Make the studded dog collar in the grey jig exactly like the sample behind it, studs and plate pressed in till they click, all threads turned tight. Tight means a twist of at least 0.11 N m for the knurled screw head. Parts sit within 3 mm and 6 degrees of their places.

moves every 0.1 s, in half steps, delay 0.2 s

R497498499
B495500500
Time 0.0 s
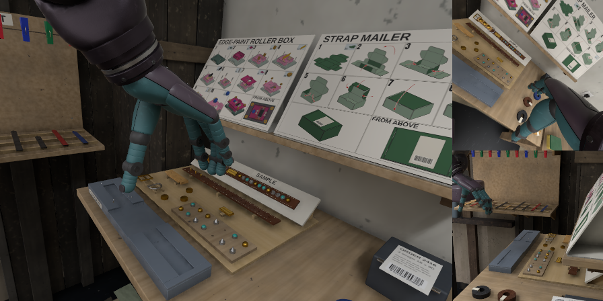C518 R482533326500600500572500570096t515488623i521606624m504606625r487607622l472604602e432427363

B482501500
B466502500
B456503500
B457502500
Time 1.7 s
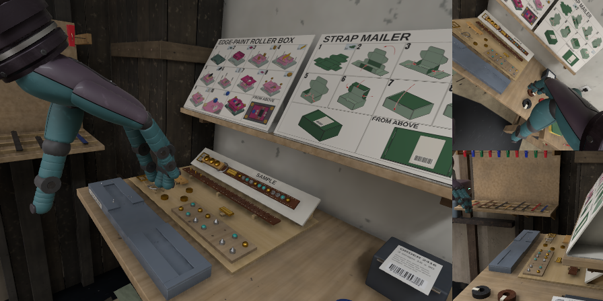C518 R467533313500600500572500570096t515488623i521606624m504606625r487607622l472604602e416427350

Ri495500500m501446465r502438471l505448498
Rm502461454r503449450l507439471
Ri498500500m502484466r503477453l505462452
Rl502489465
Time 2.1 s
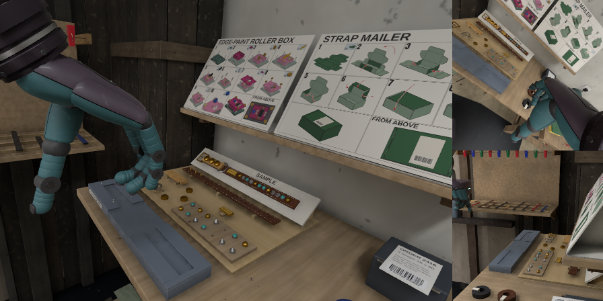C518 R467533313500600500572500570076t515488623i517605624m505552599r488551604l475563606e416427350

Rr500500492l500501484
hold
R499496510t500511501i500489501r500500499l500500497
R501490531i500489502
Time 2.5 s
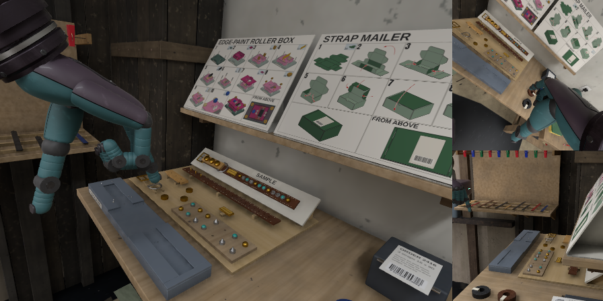C518 R467533313500600500572500570072t515488623i515606624m506543575r490540567l479539562e416427350

R504482562t500513500i500488499
R508472593500502500500t500510496i500488490
R509466613t500512489i500487485
R511464624t501512484i501489485
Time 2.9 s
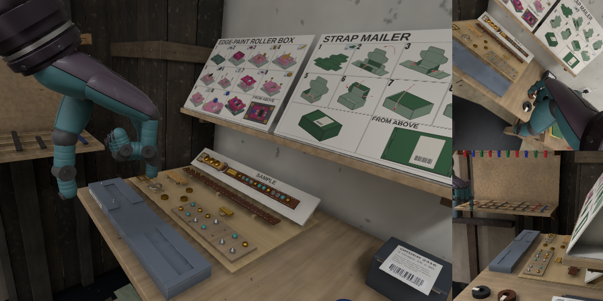C518 R468532319500600500572500570050t515502624i515590624m506543575r490540566l478539560e414425352

R510464627t501509487i501490492
R510464627500502500500t500507493i500497497
R510462627t500503497i501497499
R510462627i500499500
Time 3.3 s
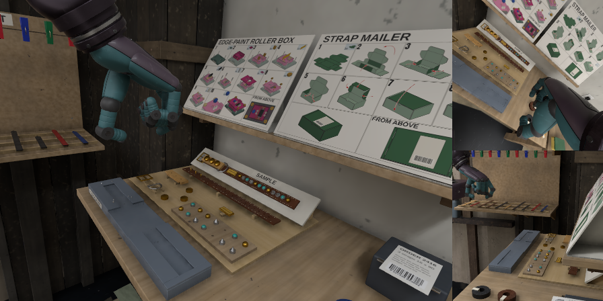C518 R470526340500600500572501569028t516516608i516574608m506543575r490540566l478539560e401420360

R513462627502502499500t500506498i501494498m500500498r500500498l501500499
R513462627t500503500i500499500m500500499r500500499l501500500
R512462626502502499500t500505499i501494498m500500499r500500499l500500499
R512462626t500499501i499502501m500500501r500500501l500500501
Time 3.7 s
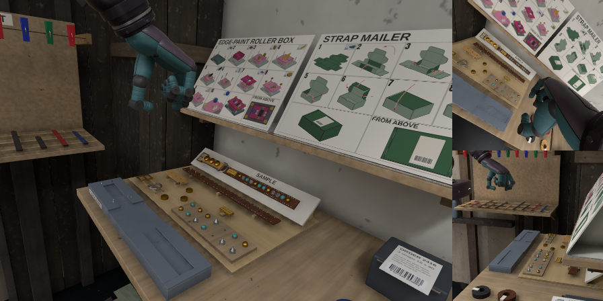C518 R473520361500600500573501568021t516521606i517571607m506543574r490540565l479539559e389417364

R512464626500502500500
R512464626
R512462626502502499500i500501500
R512462626502502499500
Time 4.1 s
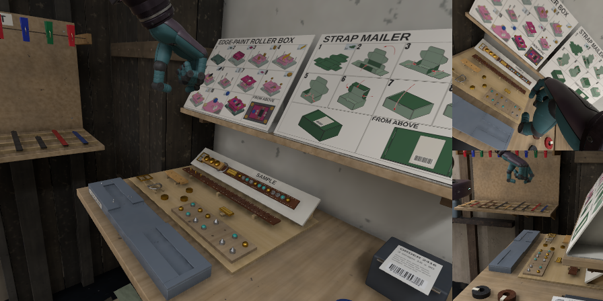C518 R475514382499600500574501568021t516522606i517572607m506543574r490540566l479539560e382418369

R512462626502502499500
R512464626
R512464626500502500500
R511464624
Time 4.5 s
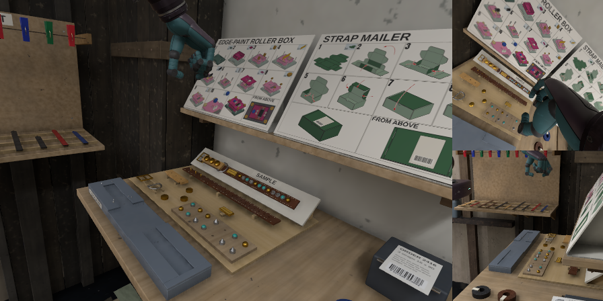C518 R477508404500600500574500567022t516521606i517572607m506543574r490540566l479539560e378422378

R510466615502502499500
R509472594502502499500
R506480565
R505488533
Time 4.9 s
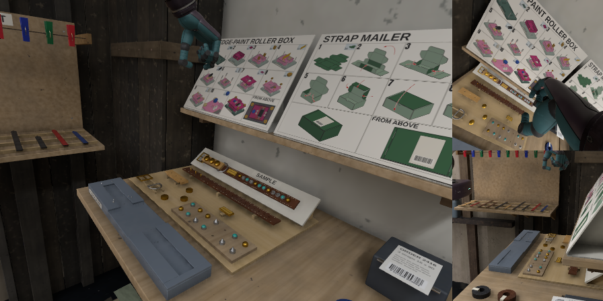C518 R480502424500600500575500566022t516521606i517572607m506543574r490540566l479539560e377429387

hold
hold
hold
hold
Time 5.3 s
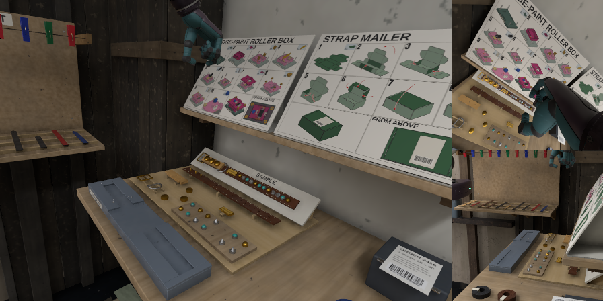C518 R480500431500600500575500566022t516521606i517572607m506543574r490540566l479539560e377432391

hold
R500498496
R500496493
hold
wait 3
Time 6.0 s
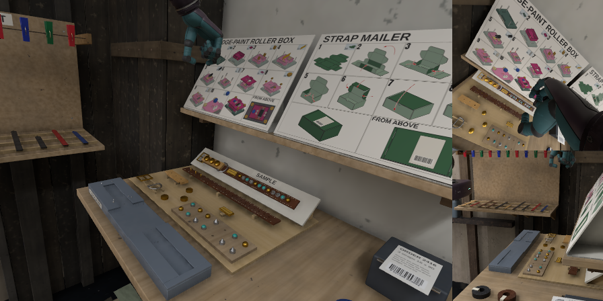C518 R480500431500600500575500566022t516521606i517572607m506543574r490540566l479539560e377432391

R501500497
R501506497e501508502
R501514497e501518502
R500524496e501528502
R500534496e500538500
R498544497e500546500
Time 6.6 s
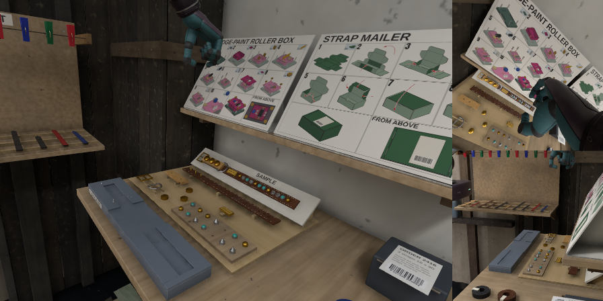C518 R481502431500600500575500566022t516521606i517572607m506543574r490540566l479539560e377433391

R499552498e501554502
R501560497e502556503
R501562497e502556503
R500560496e502556503
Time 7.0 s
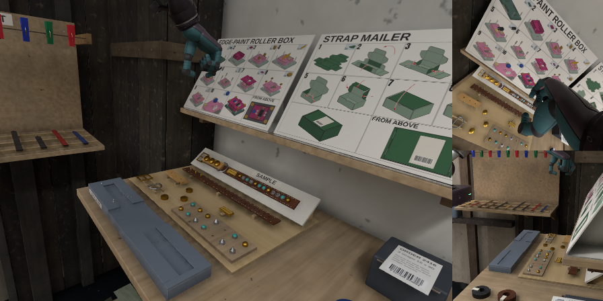C518 R480509431500600500575500566022t516521606i517572607m506543574r490540566l479539560e377440391

R500556496e501554502
R500550496e500554500
R500552496e503554501
R501550497e500554500
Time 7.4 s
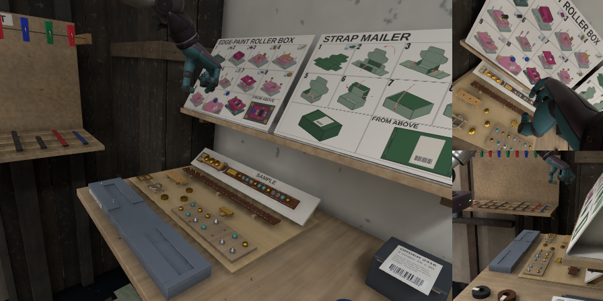C518 R480520431500600500575500566022t516521606i517572607m506543574r490540566l479539560e377449391

R501552497e501554502
R501550497e501554502
R500550496e501554502
R500548496e500554500
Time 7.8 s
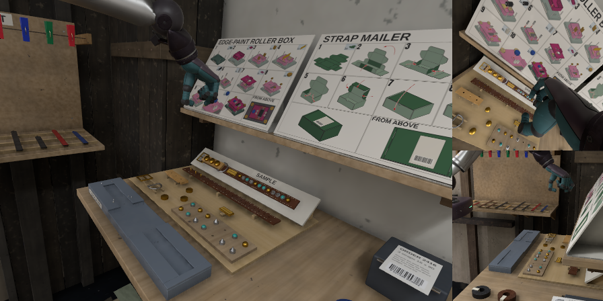C518 R481528431500600500575500566022t516521606i517572607m506543574r490540566l479539560e377458391

R498552497e500554500
R499552498e500554500
R499552498e501554502
R501550497e501554502
